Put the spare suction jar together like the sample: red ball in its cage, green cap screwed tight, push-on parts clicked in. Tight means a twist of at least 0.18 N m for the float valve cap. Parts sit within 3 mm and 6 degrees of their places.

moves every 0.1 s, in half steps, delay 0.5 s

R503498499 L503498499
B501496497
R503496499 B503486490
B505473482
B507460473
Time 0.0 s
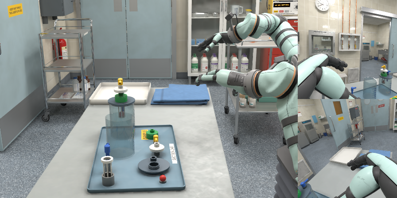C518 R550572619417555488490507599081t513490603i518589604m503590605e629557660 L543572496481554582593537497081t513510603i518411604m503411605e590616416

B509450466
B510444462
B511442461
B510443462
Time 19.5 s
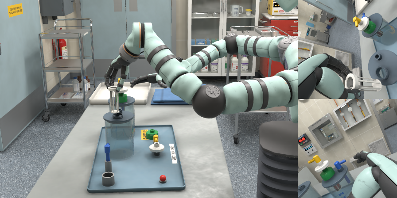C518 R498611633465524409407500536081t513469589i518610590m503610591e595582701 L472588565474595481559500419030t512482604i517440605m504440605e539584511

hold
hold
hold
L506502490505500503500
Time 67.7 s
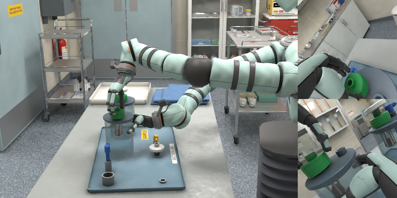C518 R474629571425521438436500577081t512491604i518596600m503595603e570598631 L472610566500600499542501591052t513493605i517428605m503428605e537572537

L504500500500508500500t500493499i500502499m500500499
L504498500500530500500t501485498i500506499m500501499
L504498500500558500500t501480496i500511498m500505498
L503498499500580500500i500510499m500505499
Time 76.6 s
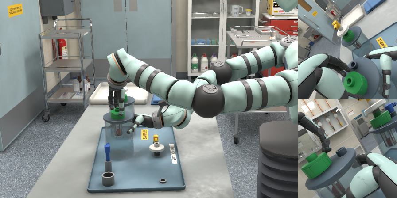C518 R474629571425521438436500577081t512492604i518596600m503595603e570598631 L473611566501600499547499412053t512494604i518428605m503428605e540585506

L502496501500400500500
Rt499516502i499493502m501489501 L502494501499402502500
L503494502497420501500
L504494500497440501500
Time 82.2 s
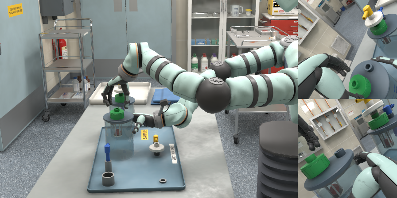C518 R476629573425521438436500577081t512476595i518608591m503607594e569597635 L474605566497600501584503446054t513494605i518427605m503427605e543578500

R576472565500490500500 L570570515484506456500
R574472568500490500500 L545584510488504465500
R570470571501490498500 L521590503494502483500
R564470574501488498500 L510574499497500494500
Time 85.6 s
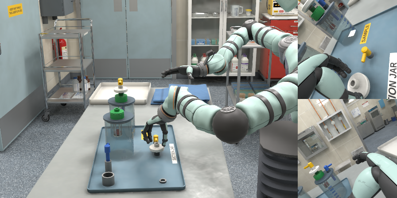C518 R527605645444524421419500558081t513472591i518607592m503608593e618568713 L505643570500600500580500440042t513489605i518434605m503434605e551595487

Lt500495500i500505500m500505500
L503496499t500495500i500506500m500505500
Lt500495500i500506500m500505500
Lt499495500i500506500m500505500
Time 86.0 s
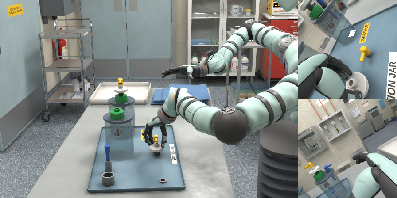C518 R527605645444524421419500558081t513472591i518607592m503608593e618568713 L505644570500600500580500440032t513484605i518440605m503440605e551596487

Lt499495500i500506500m500505500
Lt500495500i500506500m500506500
Lt500500499i500501500m500506500
L501494498t501495499i499504499m500501499
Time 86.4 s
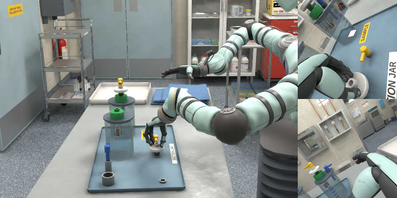C518 R527605645444524421419500558081t513472591i518607592m503608593e618568713 L505643570500600500580500440020t513479605i518446606m503446605e551596487

L501474498t501489497i499507497m500501498
L503448499t501486497i499508497m501501498
L503422499t500488497
L502402501m501504499
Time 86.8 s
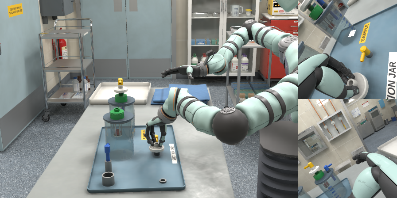C518 R527605645444524421419500558081t513472591i518607592m503608593e618568713 L505643570500600500580500440013t512476605i518451606m503451606e551596487

L494394499m500505498
L481396496t501489497
L456408496500502500500
L434422494500504500500
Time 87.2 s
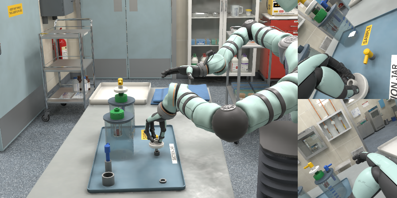C518 R527605645444524421419500558081t513472591i518607592m503608593e618568713 L505638570500600500580500440011t513475605i518452606m503451605e551593487

L420432491500504500500
L415438488500504500500t502487496i499508497
L416442489500504500500t502486496i499509497m500506498
L423450490499504502500t502485495i499510496
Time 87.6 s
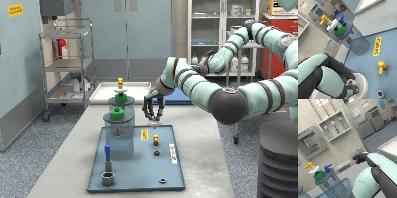C518 R527605645444524421419500558081t513472591i518607592m503608593e618568713 L503616570500600500580500440011t512475605i518452606m503451606e549581488

L446478494
L468504495
L486510496m501506497
R502496497 Lt501490497i500507498m501504498
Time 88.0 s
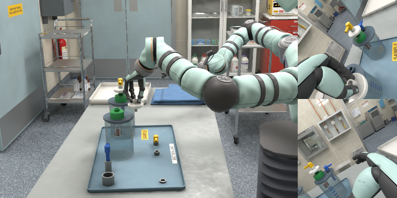C518 R527605645444524421419500558081t513472591i518607592m503608593e618568713 L486601568501600500578499438011t512475605i518452606m503451605e545576495

hold
hold
L504502500503500506500t501487497i499508497m500505498
L508508502504500509500t502480493i499513494m501508496
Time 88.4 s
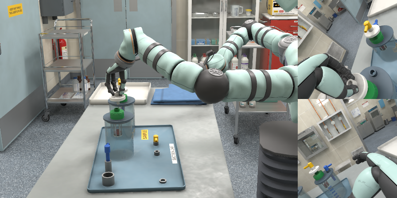C518 R527605645444524421419500558081t513472591i518607592m503608593e618568713 L473596567502600499577498436010t513474604i517452605m503451606e541574504

L507512500503500506500t502476491i498515493m501509496
L504512498t502475490i498515493m501510495
L503514499
L503516499t503475490
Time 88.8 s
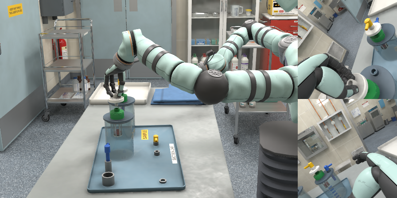C518 R527605644444524421419500558081t513472591i518607592m503608593e618568713 L472597566501600499577499436010t513475604i518452606m503451606e541575504

L503516499i502515494
L503518499t503474489i502516493m500510495
L501526498t503471487i501518491m500512494
L499530497t504470485i498517491m501514493
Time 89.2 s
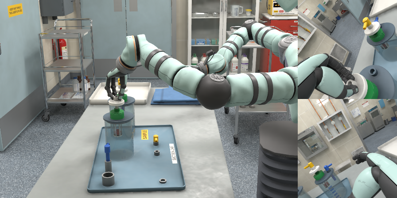C518 R527605644444524421419500558081t513472591i518607592m503608593e618568713 L473600567496600501577504436009t512474605i516454605m504451605e542577501

L495530497t505469485i498517491m502514494
hold
hold
L496530495
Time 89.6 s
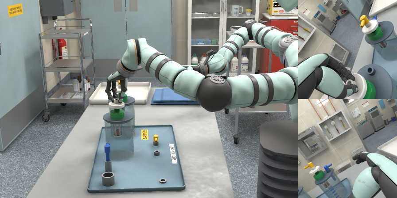C518 R527605645444524421419500558081t513472591i518607592m503608593e618568713 L473602567496600502577504436008t512473604i518455605m503450605e542579501

hold
L496528495
L496520495
L498510496
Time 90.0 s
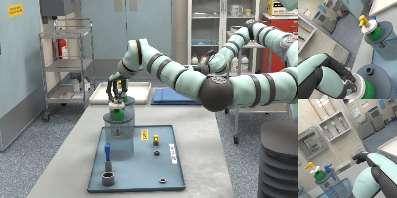C518 R528605645444523421419500558081t513472591i518607592m503608593e617569713 L473602567495600502577505436005t511471604i517458604m504449605e542579501

L498500496
L500492496
hold
L505492499
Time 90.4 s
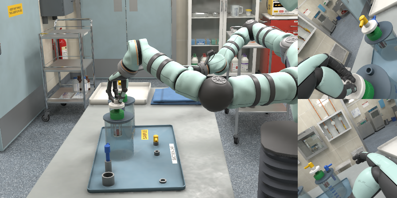C518 R527605645444523421419500558081t513472591i518607592m503608593e617569713 L473602567495600502577505437005t511471604i517458604m504449605e542579501

Lt505483492i499510495m499507497
Lt505488495i500507497m499506498
Lt503506504i501494504m499497502
Lt503504504i500495503m500497501
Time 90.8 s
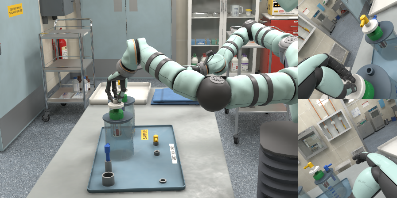C518 R526605645444524421419500558081t513472591i518607592m503608593e618568713 L473602567496600501577504436001t512468603i517461603m505449606e542578501

Lt502503503
Lt503498500i498503499m500503499
Lt504485493i498511495m500508497
L500498496t506474485i498517490m500511495
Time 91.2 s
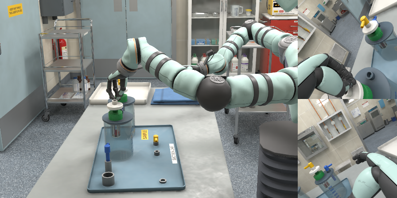C518 R527605645444524421419500558081t513472591i518607592m503608593e618568713 L473601567496600501577504436000t510460601i519464602m503455604e542578501

L495498488i498517490
L495498488t506483492i499511494m501507497
L501498494501500503500t504493497i501503499m501504499
L503498499t503502501i501497502m501501500
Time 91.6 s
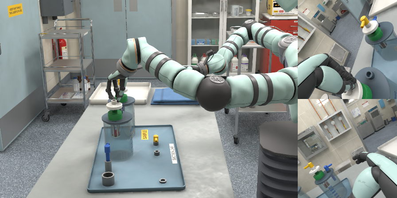C518 R527605645444524421419500558081t513472591i518607592m503608593e618568713 L473601567496600501577504436000t510464604i518460605m504453605e542578501

L503498499500500500500t502504501i501496502m500501500
Lt501503501i500498501
Lm500502500
L503496502
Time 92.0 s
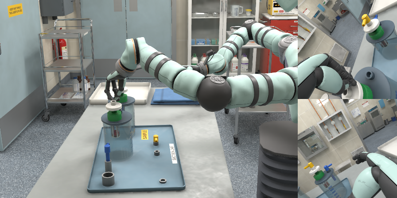C518 R527605645444524421419500558081t513472591i518607592m503608593e618568713 L472601566496600502577504436000t509459601i517465602m502456604e542578501

L502496508
L504496514m501502499
L504496514
L505494512
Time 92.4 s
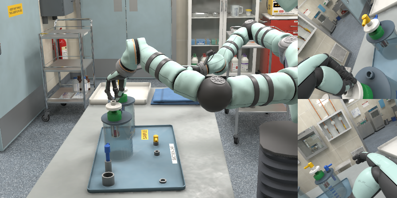C518 R527605645444524421419500558081t513472591i518607592m503608593e618568713 L472601566495600502577505436000t510462602i519461604m503455605e543578500

L505490512
L504480509
L503468506t501501500
L504470505i501498501
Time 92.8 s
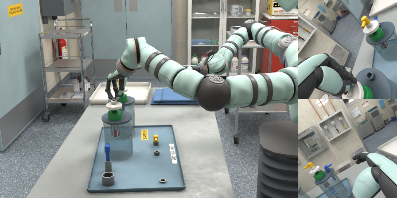C518 R527605645444524421419500558081t513472591i518607592m503608593e618568713 L472601568496600502577504436000t510462603i519462604m503456606e542578501

hold
hold
hold
hold
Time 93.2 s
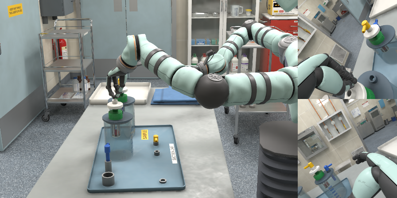C518 R527605645444524421419500558081t513472591i518607592m503608593e618568713 L473599570496600502577504436000t510462603i519462604m503456605e541577503

Li500499500
hold
L502496497
Lt501499500
hold
L503498499
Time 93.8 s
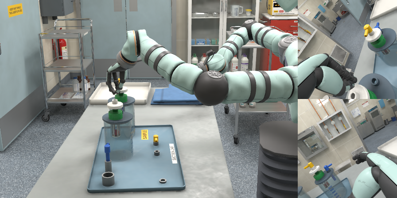C518 R527605645444524421419500558081t513472591i518607592m503608593e618568713 L473596571495600502577505436000t510463602i520460605m503456605e541575504

L504496500501498503500t501500500
L513492505504496509500t500507501i501492503m500494501
L525496512509490517500t500518502i502479504m500484501
L542526520516482528500t500524501i502474503m500480501
L557558529519476534500t501520500i500477500m500483499
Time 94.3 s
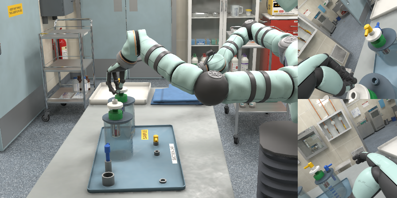C518 R527605645444524421419500558081t513472591i518607592m503608593e618568713 L473596570495600502577505436000t510464603i519462604m503456605e541575504

L565572535521474528500t501511499i500484498m500490499
L566574538519474515500i498492497
L562572541513472501500t501501500i498496498
L558570540506472485500
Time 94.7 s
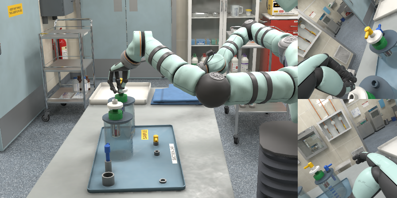C518 R527605645444524421419500558081t513472591i518607592m503608593e618568713 L475596572488599504579512440004t510469604i520456606m503451606e542576501

L556570539496472470500i499500500
L552570537489472459500t501500501i499501500
L544570532485476459500
L533566524487482467500
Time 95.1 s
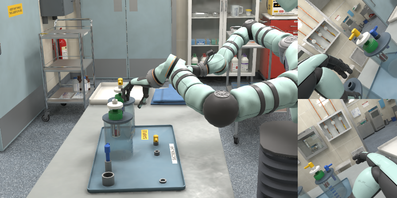C518 R527605644444524421419500558081t513472591i518607592m503608593e618568713 L489612581467593514585536462042t511488604i520433606m503434605e545591496

L518554513493490480500
L508540502
L504520498
hold
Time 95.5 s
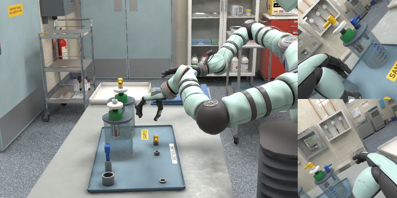C518 R527605645444524421419500558081t513472591i518607592m503608593e618568713 L499627589484598507596517479043t512488604i518433606m503433605e542596507

hold
L501500498t501499500i500501500m500501500
L499512497t501495500i500505500m500505500
L500524496
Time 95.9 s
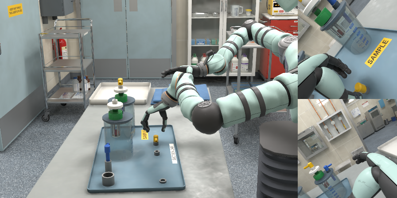C518 R527605645444524421419500558081t513472591i518607592m503608593e618568713 L504640592500600500599500487042t512488605i518433606m503433605e541600515

L500524496500500500500t500495500i500506500m500505500
L502520497t500495500i500506500m500505500
Lt500495500i500506500m500505500
L501502498t500495500i500506500m500505500
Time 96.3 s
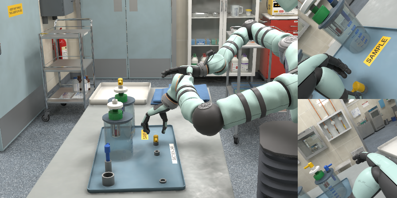C518 R527605645444524421419500558081t513472591i518607592m503608593e618568713 L504641592500600500599500487042t512488605i518434606m503434605e541601515

Lt500495500i500506500m500505500
Lt500495500i500506500m500505500
Lt500495500i500507500m500505500
Lt500495500i500507500m500505500
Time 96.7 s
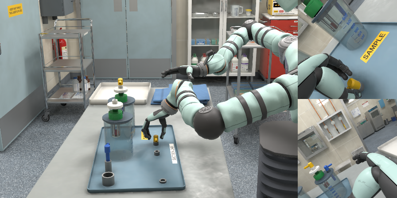C518 R527605645444524421419500558081t513472591i518607592m503608593e618568713 L504647591500600500599500487030t513483605i517440606m503440605e542604514

Lt500499500i500502500m500505500
L503494499i500501499m500505500
L503476499m500505500
L501452498t500495499i500505499m500501500
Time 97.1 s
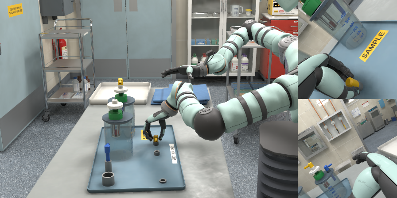C518 R527605645444524421419500558081t513472591i518607592m503608593e618568713 L504647591500600500599500487018t513477605i517447606m503446605e542605514

L501428498t500490497i500508498m500501498
L503410499t501485496i499510497m500502498
L503402499t501485496i499510497m500504498
L500398496t501488497i499509497m500503499
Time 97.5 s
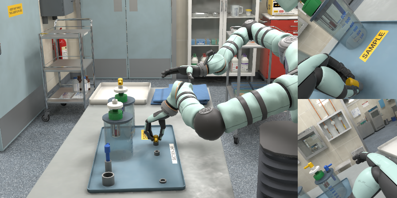C518 R527605645444524421419500558081t513472591i518607592m503608593e618568713 L504647591500600500599500487014t513477605i518450606m503451606e542604514

L493398492500502500500
L485402487500504500500
L468416472498508499500
L450432459498512499500
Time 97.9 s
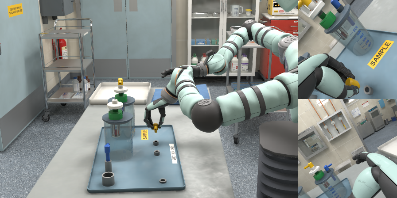C518 R527605645444524421419500558081t513472591i518607592m503608593e618568713 L504630591500600500599500487011t512475605i518451606m503452605e539594515

L437446450501514498500
L431454444502514501500t502486496i499510496m501504498
L429458443500514500500t502485496i499511496
L431460444500514500500t502484495m501505498
